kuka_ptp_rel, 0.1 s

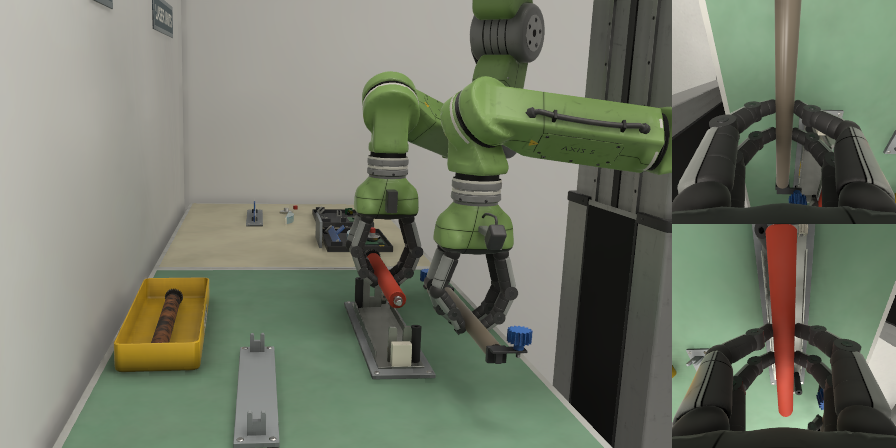R joints -40 -30 32 103 131 133 -4, 281 -29 95, 1 0 -100, -100 8 -1, 17, tips 19 -16 146, 18 17 146, -18 17 146, -18 -16 146. L joints -13 -52 30 119 140 119 -32, 219 166 89, 0 0 -100, 100 -8 0, 12, tips 18 14 145, 18 -14 145, -18 -14 145, -18 14 145. Torso joints 827. Base. Camera 544 993 377, -18 -96 -19, -98 18 2

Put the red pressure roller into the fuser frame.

R: PTP_REL {A1 0.00, A2 0.20, A3 -0.74, A4 -0.16, A5 0.78, A6 -1.20, A7 0.78}
R: GRIP(2.1)
L: PTP_REL {A1 -0.09, A2 -0.03, A3 -0.02, A4 0.04, A5 0.00, A6 -0.02, A7 0.10}
L: GRIP(0.0)
